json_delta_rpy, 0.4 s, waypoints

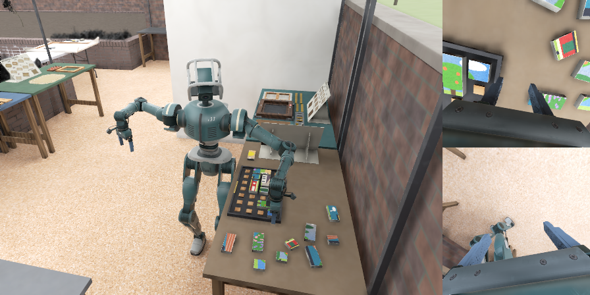R 197 -476 1044, -1 1 -100, -50 -87 0, 110. L 472 475 899, 1 0 -100, 100 4 1, 54. Base. Camera 1652 500 1983, -84 -21 -50, -24 97 -1

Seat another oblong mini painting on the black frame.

{"right": {"position": {"x": 0.0, "y": 0.3, "z": 0.2}, "rotation": {"roll": 0.0, "pitch": 0.1, "yaw": 0.0}}, "left": {"position": {"x": 0.1, "y": 0.4, "z": -0.3}, "rotation": {"roll": -0.1, "pitch": 0.0, "yaw": 0.0}}, "base": {"forward": 73.9, "left": -0.4, "turn_left": 0.7}}
